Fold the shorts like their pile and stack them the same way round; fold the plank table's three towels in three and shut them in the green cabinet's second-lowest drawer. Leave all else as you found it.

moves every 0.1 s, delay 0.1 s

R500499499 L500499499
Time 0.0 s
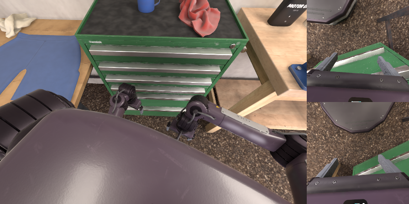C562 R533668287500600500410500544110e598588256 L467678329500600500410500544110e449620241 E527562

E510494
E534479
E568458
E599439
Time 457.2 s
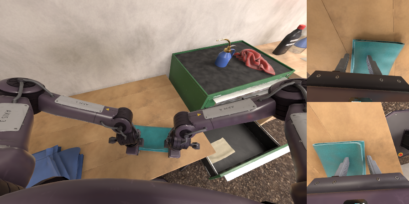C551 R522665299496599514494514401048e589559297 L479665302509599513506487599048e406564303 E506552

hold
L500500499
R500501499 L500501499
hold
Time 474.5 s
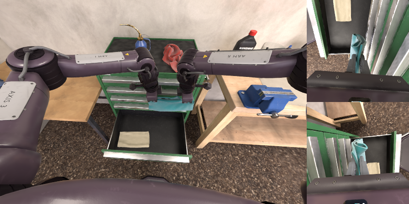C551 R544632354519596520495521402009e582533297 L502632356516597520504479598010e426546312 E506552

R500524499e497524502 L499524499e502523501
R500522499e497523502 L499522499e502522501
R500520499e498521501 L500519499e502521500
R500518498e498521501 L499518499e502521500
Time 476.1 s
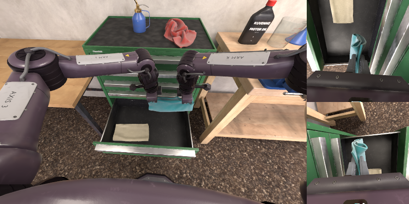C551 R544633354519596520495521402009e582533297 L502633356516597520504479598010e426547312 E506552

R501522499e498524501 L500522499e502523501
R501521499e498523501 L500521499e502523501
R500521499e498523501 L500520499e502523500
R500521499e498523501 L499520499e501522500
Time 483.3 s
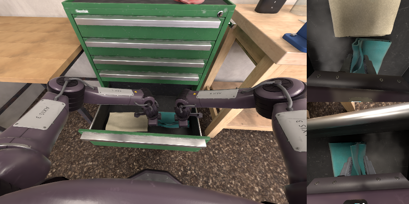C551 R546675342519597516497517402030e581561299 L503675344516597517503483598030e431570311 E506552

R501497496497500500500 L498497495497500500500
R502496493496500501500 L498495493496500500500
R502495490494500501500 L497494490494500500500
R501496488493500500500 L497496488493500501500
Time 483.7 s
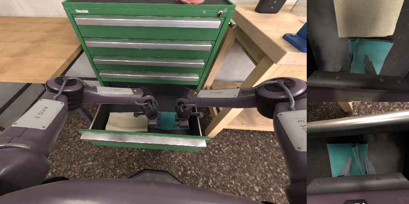C551 R547674340518598512497512401030e582560299 L503674341516598512503488599030e430570311 E506552

R501498489493500500500 L498498489492501501500
R500500489492500501500 L499500489492501500500
R500500490492500501500 L499500490492500500500
R500500490492500500500 L499500490492500500500
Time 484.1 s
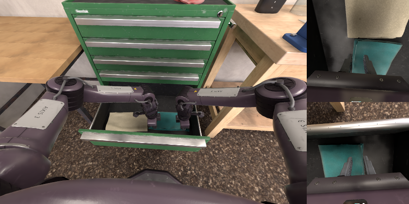C551 R547674335517599500497500400030e582560299 L502673337515599500504500600030e430570311 E506552

R499500490492500500500e489501504 L500500490492500500500
R499500490492500500500 L500500490492500501500
R500498491492500500500 L500499491493500501500
R500498492493500500500 L499498492493500501500
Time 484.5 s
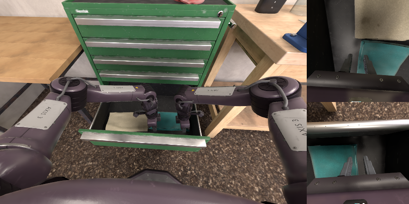C551 R547674331517598488497488401030e579560300 L502673333514598488504512599030e433571311 E506552

R500497492493500500500 L499497492492500500500
R499497493493500500500 L500497493493500500500
R499497495495500500500 L500497495495500500500
R500498496497501500500 L500498497497500500500
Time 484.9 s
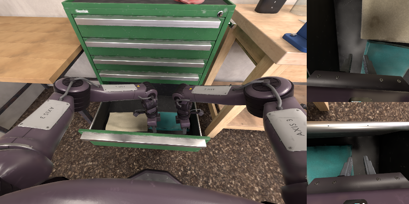C551 R546673328517596478497478403030e576561301 L502672330514596477504523597030e435571311 E506552

hold
hold
hold
R501487503502500502500 L499487502503500501500
R502473507504500504500 L498473506505500502500
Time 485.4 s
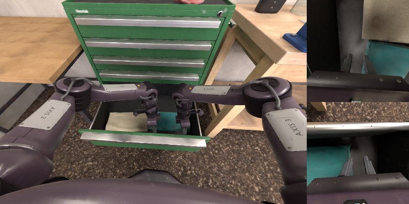C551 R546673327517596476496476403030e575562301 L502672329514596475504524597030e436571311 E506552

R504463511507501505500 L497463511507500503500e496476505
R504458514508501505500 L497458514508501504500
R504456517508501503500 L498456517509501502500
R504456520509500500500 L499456519509500500500e494471502
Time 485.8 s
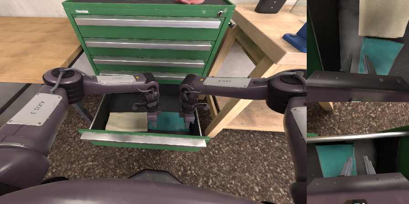C551 R548658332510598485497485401030e586552298 L500658334510598485504515599030e433562313 E506552

R502457523510500499500e503469496 L500457522509500500500e498465500
R500459524509500500500e497467497 L501459524509500500500e501470500
R499465522508500500500e497476497 L502465522508500500500
R499473518506500499500 L501474518506500500500
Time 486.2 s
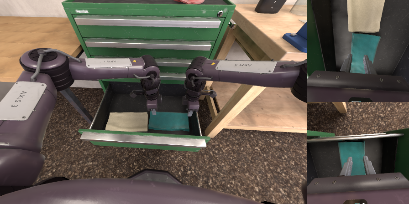C551 R548639342509600499497499400030e589539295 L501639344510600499504500600030e430548313 E506552

R500485510503500499500 L501485510
R500495503
hold
L500500500
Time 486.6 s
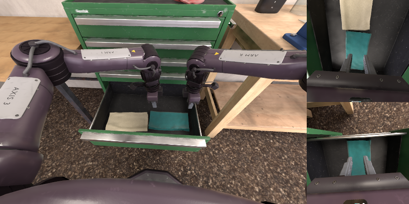C551 R548632348510599504497505400030e588535295 L501631349510599504504495600030e431544313 E506552

hold
hold
hold
R500497499 L499498499
R500493499e499495501 L499493499e500494500
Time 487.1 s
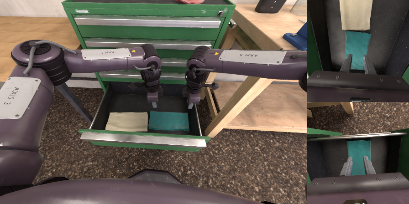C551 R548632347510599504497505400030e588535295 L501632349510599504504495600030e431544313 E506552

R500487499e499488501 L500486499e500487500
R499481499e499483501 L500481499e501482500
R500476500e499480501 L500477499e501480500
R500473500e499477500 L500473499e501478500
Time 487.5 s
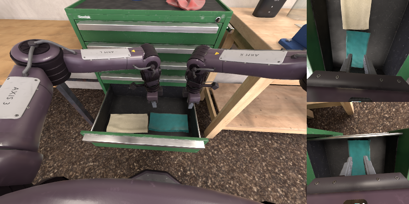C552 R548631347510599504497505400030e589536295 L501631349510599504504495600030e431545313 E506552

R500474499e499478500 L500474499e500478500
R500478498e499481501 L499478499e501480500
R500480499e498481501 L499480499e501481500
R499481500e498483501 L500482499e501482500
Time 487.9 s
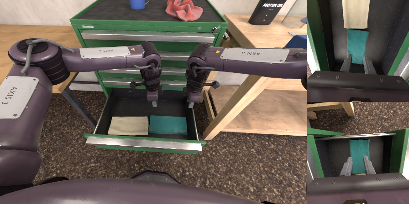C551 R548630347510599504497505400030e589535294 L501630349510599504504495600030e431544313 E506552

R499482499e499484501 L500482499e501484500
R500481499e499483501 L500481499501500500500e501483500
R500482499e499483501 L499482500e501483500
R500482499e498483501 L499482499e502483501
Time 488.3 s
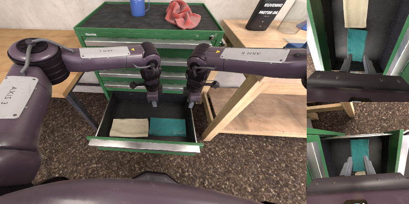C551 R548630347510599504497505400030e589535294 L501630349510599505504494600030e430544313 E506552

R500482499e499483501 L500482499e502483501
R499479499e499482501 L500480499e502481501
R500479499e498481501 L500479499e502481501
R500483499e498483502 L500483499e502483501
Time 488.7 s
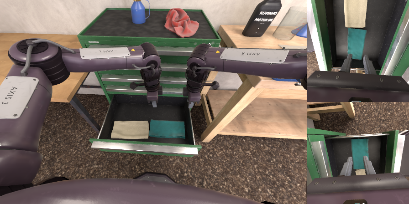C552 R548630347510599504497505400030e589535294 L501630349510599505504494600030e430544313 E506552

R500489499e498488502 L500489499e502488501
Re498495502 Le502495500
hold
R499499500
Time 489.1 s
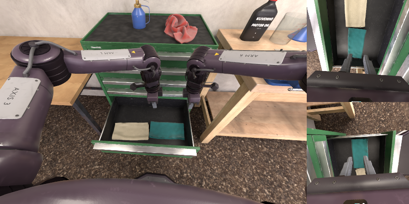C551 R548632347510599504497505400030e589535295 L501632349510599505504495600030e431544313 E506552

hold
hold
L494501495500499500530
L488505491
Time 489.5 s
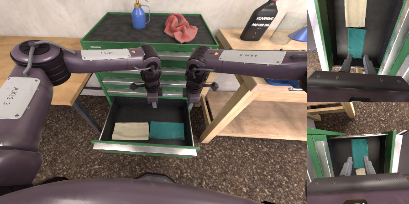C551 R548632347510599504497505400030e588535295 L501632348510599505504494600030e431544313 E506552

L484507488500499499500
L482508486500499499500
L479510484500498500500
L476511481499497500500
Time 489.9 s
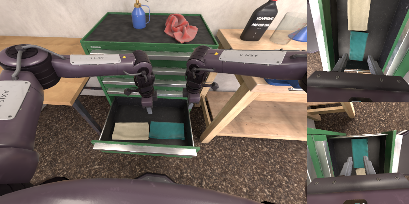C551 R548632347510599504497505400030e588535295 L494635343510599505502494600060e423546311 E506552

L472512479
L469513478500498500500
L466514476500497500500e470504485
L463515474500496500500
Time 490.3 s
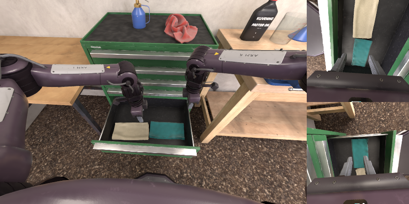C551 R548632347510599504497505400030e588535295 L481641334510599505498495600060e410549306 E506552

L461514474500496500500
L460513475500496501500
L461512475500495502500
L460512474500494502500
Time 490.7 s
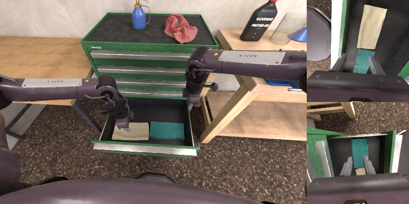C551 R548632348510599504497505400030e589535295 L464648323509599506491495599060e395552296 E506552

L459510475501494502500
L458510474501494503500
L458510475500494503500
L458509476500494502500
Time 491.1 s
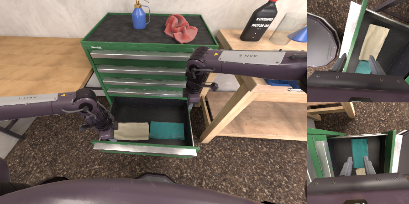C551 R548632348510599504497505400030e589535295 L446653312505600508482493598060e382554281 E506552

L457509476500493502500
L457509477501493503500
L457510479501494503500
L458510480500494503500
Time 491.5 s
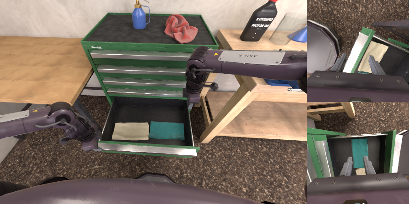C551 R549632348510599504497505400030e589535295 L427658302501600509473492596060e372555260 E506552

L457511483501493503500e494499458
L457511485502493503500e497500459
L455512487504491503500e499499459
L453513489506489504500e501498461
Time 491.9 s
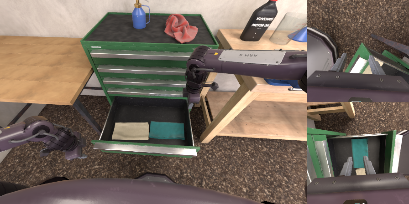C551 R549632348510599504497505400030e589535295 L407662295496599511463489592060e369554240 E506552

L451514489508488505500e504493468
L449514491508488505500e502490478
R501500499 L449515493508488505500e502491488
L451515496508488505500e500492500
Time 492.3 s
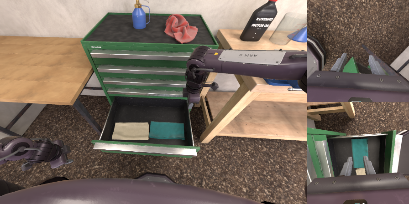C551 R549632348510599504497505400030e589535295 L385669291486597520448476582060e371551226 E506552

L454515500508488506500e498494512
L459515506508489506500e497498521
L464515511509490507500e497502528
L468515515510492509500e497508533
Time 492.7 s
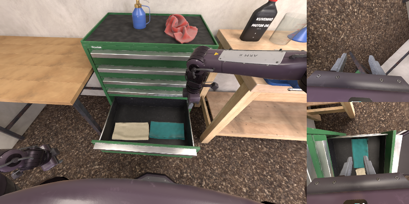C551 R549632348510599504497505400030e589535295 L365677292474592528437462568060e370549229 E506552

L471515516511493511500e499513535
L473514516511494512500e500517535
L475514517510494512500
L479513516509494511500
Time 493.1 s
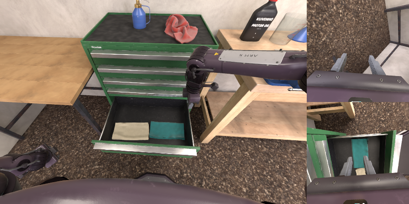C551 R549632348510599504497505400030e589535295 L351684299456581538439442554060e370553244 E506552

L483511515508495509500e506523525
L485510514507496508500e507523521
L488509513506496507500e508521519
L491508512505497507500e508520516
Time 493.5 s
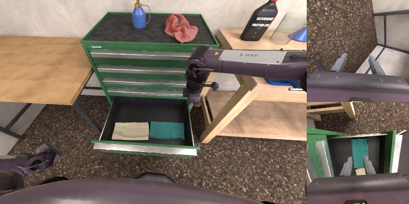C551 R549632348510599504497505400030e589535295 L343689305443570543444429542060e372563255 E506552

L493506511505498506500
L495504508504498504500
L497501504
hold
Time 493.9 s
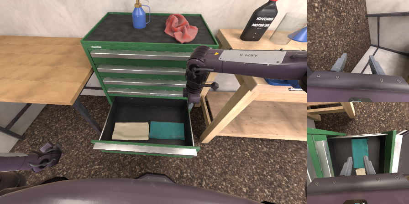C551 R549632348510599504497505400030e589535295 L340692310436563545448422536060e375570260 E506552

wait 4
L501499499
hold
hold
L502499500501503501500
L504499501501507501500
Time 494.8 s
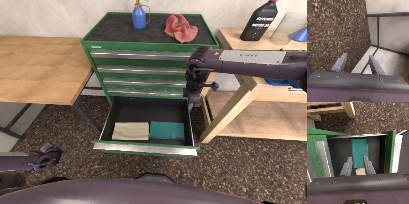C551 R549632348510599504497505400030e589535295 L340692310437563545449422536060e375571261 E506552

L506499503501512501500
L507498504501515501500e500504495
L508498503501516501500e499505491
L507498503501516501500
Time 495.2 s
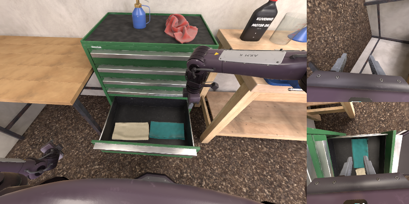C551 R549632348510599504497505400030e589535295 L343692312445561557457421544060e375572260 E506552

L508498504501516501500
L509498504502516500500
L509499502502516500500
L509499502501517501500
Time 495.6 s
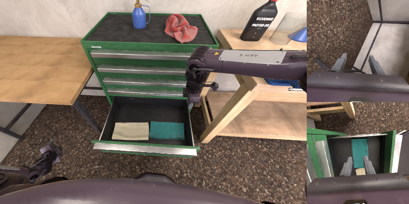C551 R549632348510599504497505400030e589535295 L346692313460560570470420552060e375574258 E506552

L508499503501517501500e502508495
L508498502501515501500e501508493
L507498501501512501500
L506499502501509500500
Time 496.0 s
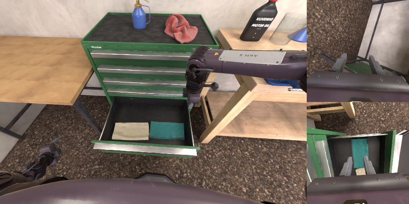C551 R549632348510599504497505400030e589535295 L350692315477558578484419556060e376577256 E506552

L503499500501505500500
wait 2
L500499500500500500500
E502500
E515498
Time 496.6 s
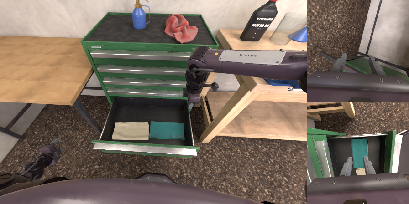C551 R549632348510599504497505400030e589535295 L350692315482558580488418557060e376578256 E506552

E540494
E571489
E602485
E627481
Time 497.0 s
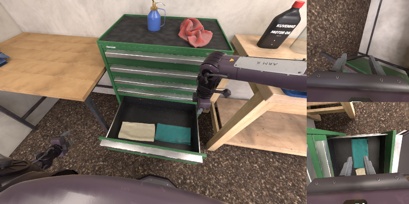C550 R565632339511599503483505402030e597535281 L364692335494558581496418558060e381579273 E514550

E645479
E652477
E649478
E635480
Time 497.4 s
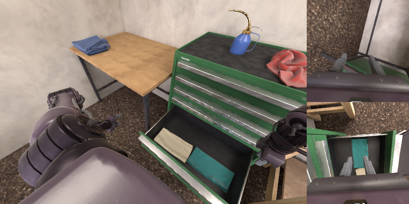C545 R615634283511599496430505428030e609537217 L446694392541558571529418550060e426581331 E548545

E613483
E583488
E549493
hold
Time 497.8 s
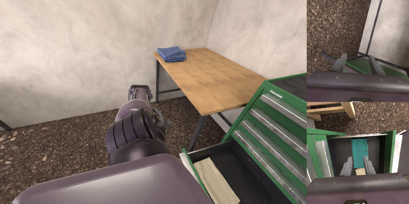C541 R626636216507599491404505474030e588539162 L536696396571558540550418528060e488582354 E579541

hold
hold
hold
hold
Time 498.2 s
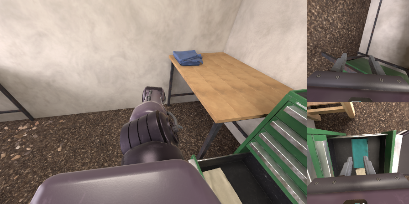C540 R625636206506599491402505481030e582539155 L550696392574558535553418524060e498582354 E583540

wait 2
R499497499 L499497499
R499494499e500495501 L499493499e500495500
R499490499e501491501 L500489499e501491500
R499487499e501487501 L500486499e501488499
R499484499e501484502 L500483499e501485499
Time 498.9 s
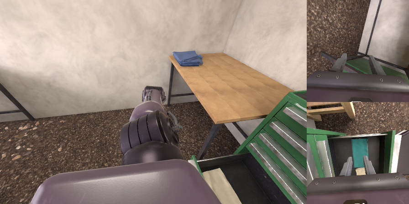C540 R625635206507599491402505481030e582539155 L550696392574558535553418524060e498582355 E583540

R500480499e501481502 L499479500e501481500
R500477499e500479501 L499476499e500478501
R499474499e500478501 L500473499e499475502
R498475499e500479501 L500475500e499477501
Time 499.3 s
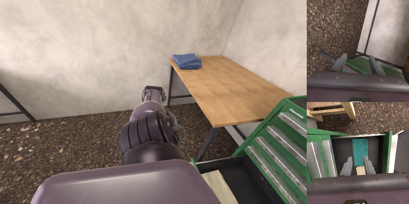C540 R625635206507599491402505481030e582539155 L550695392574558535553418524060e498581355 E583540

R499479499e500480501 L499479499e500480500
R500481499e501482502 L499480499e501482500
R499480499e501481502 L500479499e501481500
R499479499e501480501 L499478500e500480500
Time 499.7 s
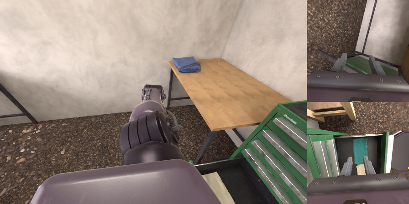C540 R625634206507599491402505481030e582538155 L550694392574558535553418524060e497580355 E583540

R499478499e501480501 L499478500e500480500
R499480499e501481502 L499479499e501481499
R499480499e501480502 L500479499e501481499
R499478499e501479502 L500478499e501479500
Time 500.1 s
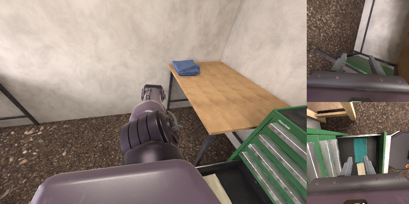C540 R625634206507599491402505481030e582538155 L550694392574558535553418524060e497580355 E583540

R499479499e500480502 L499478499e501480500
R499480499e501481502 L499479499e501481500
R499480499e501481502 L500480499e501482499
R499479499e501480502 L500479499e501481499
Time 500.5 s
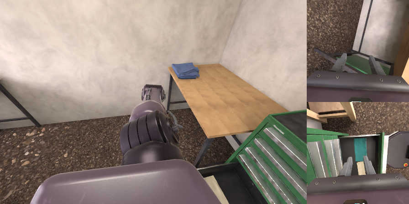C540 R625634206506599491402505481030e582538155 L550694392574558535553418524060e497580355 E583540

R499478499e500479502 L499477499e500479500
R499479499e500480502 L499478499e500480500
R499480499e501481502 L499480500e501482500
R499481499e501482502 L499481500e501482499
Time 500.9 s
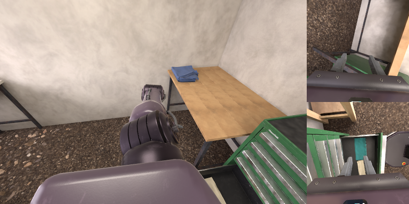C540 R625634206507599491402505481030e582538155 L550694392574558535553418524060e497580355 E583540

R499480499e501481502 L500479499e501480500
R499480499e501481502 L500479499e501481500
R499480499e501481502 L499479499e501481500
R499481499e501482502 L499480499e501482499
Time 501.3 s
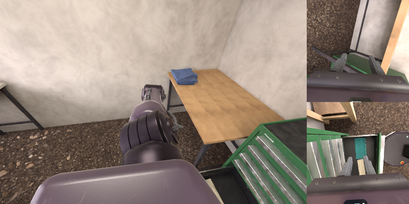C540 R625634206506599491402505481030e582538155 L550694392574558535553418524060e497580355 E583540

R499479499e501481502 L500479499e501481499
R499478499e501479502 L499478499e501480500
R499478499e500479502 L499478499e500479500
R499480499e501481502 L499479499e500481500
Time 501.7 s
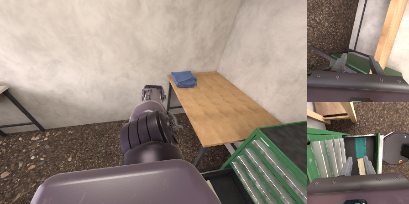C540 R625634206507599491402505481030e582538155 L549694392574558535553418524060e497581355 E583540

R499480499e501481502 L499479499e501481500
R499481499e501481502 L500479499e501481500
R499481499e501481502 L500480499e501482500
R499481498e501482502 L499481499e501483499
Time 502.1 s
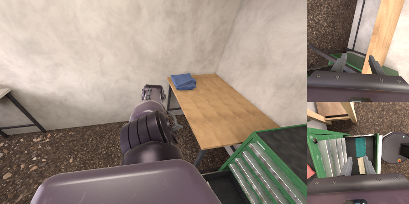C540 R625634206507599491402505481030e582538155 L550694392574558535553418524060e497580355 E583540

R499484498e501483502 L499484499e502486498
R499488499e502487502 L499488499e503490497
R499492499e501492502 L500492499e502493498
Re501497503 L500495499
